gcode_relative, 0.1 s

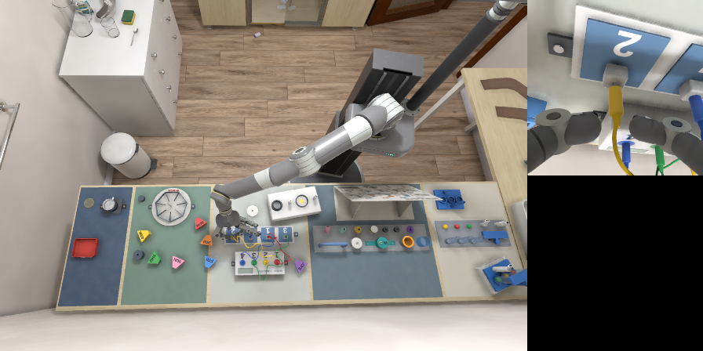R 613 -536 843, 52 23 -82, -40 92 0, 22, tips 0 -24 158, 30 125 156, 0 22 160, -30 124 157. Base. Camera 765 -396 2279, -33 -3 -94, -18 98 3

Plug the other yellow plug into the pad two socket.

G91 G1 X-0.7 Y0.2 Z-0.2 A0.0 B0.0 C0.0 S16.6
M100 (thumb) 0.0 4.6 0.2
M100 (middle) 0.0 -3.9 0.0
